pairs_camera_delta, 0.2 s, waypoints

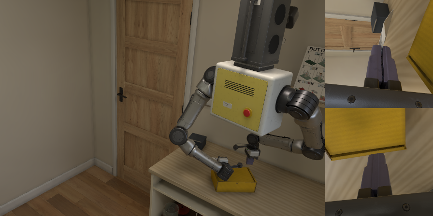R 540 337 1716, -6 92 38, -4 -38 92, 0. L 356 326 1703, 5 -18 98, -7 98 18, 0. Base. Camera 1076, 6 -92 -38

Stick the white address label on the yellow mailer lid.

R: position x=+0 y=+0 z=+0 rotation rx=+0.1 ry=+0.0 rz=+0.0 grip=+1 | L: position x=+50 y=+21 z=-36 rotation rx=-0.1 ry=-3.5 rz=-1.5 grip=-1 | base forward=+0 left=+0 turn_left=+0.0
